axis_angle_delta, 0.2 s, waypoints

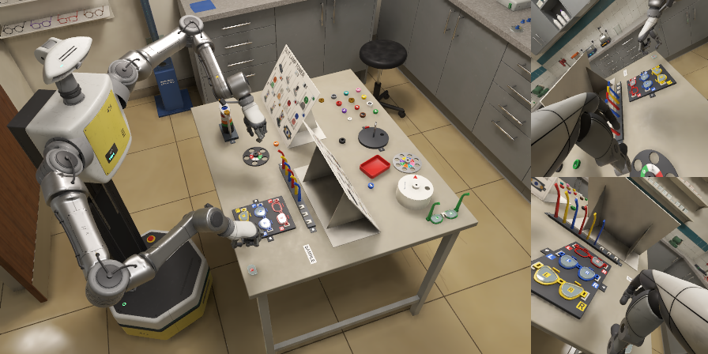R 620 -189 77, 0 0 -100, 92 40 -1, 23, tips 15 23 122, 17 78 123, 6 47 80, -11 44 71. L 570 270 154, 0 -1 -100, -72 70 0, 15, tips 16 -29 122, 18 -72 123, 7 -47 80, -11 -44 71. Base. Camera 888 -949 1298, -16 65 -74, 98 16 -7

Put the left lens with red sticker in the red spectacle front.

right position: 2.2 -6.4 -1.2; rotation: 0.00 0.02 1.00 2.5; gripper: 2.2; thumb: 0.0 0.0 0.0; middle: 0.0 0.0 0.0; ring: 0.0 0.0 -0.1
left position: 0.0 0.0 -0.1; rotation: -0.02 -0.26 -0.97 0.6; gripper: 1.4; thumb: 0.0 0.0 0.0; index: 0.0 0.1 0.0; middle: 0.0 0.0 0.0; ring: 0.0 0.0 0.0
base: 0.0 0.0 0.0
